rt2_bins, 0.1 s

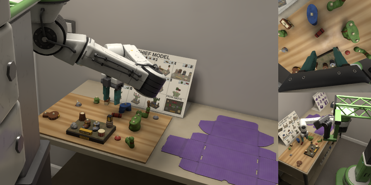R 711 -175 967, -1 0 -100, -63 -77 1, 55. Base. Camera -626 -253 1651, 90 -3 -43, 0 -100 7

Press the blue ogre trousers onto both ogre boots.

0 143 120 125 128 129 119 105 128 128 128
